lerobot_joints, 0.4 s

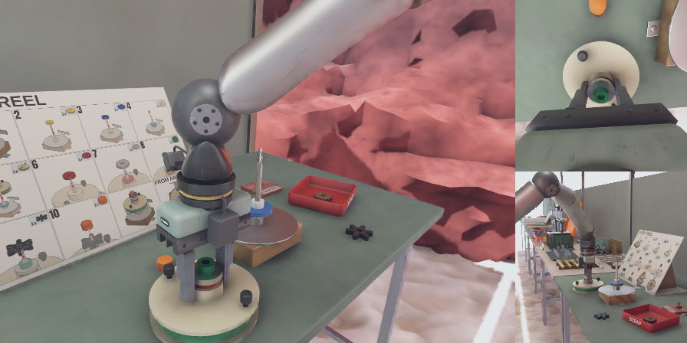R joints 10 46 44 99 -40 51 -127, 541 194 46, 0 0 -100, -4 -100 0, 45. Torso joints 479. Camera 243 425 333, 64 -69 -32, -72 -69 6
{"j1.pos": 9.8, "j2.pos": 46.4, "j3.pos": 43.7, "j4.pos": 99.0, "j5.pos": -39.8, "j6.pos": 51.3, "j7.pos": -126.8, "grip.pos": 41, "t1.pos": 479.1}

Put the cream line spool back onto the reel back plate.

{"j1.pos": 11.4, "j2.pos": 43.2, "j3.pos": 46.2, "j4.pos": 98.2, "j5.pos": -37.0, "j6.pos": 55.0, "j7.pos": -128.6, "grip.pos": 32, "t1.pos": 479.3}
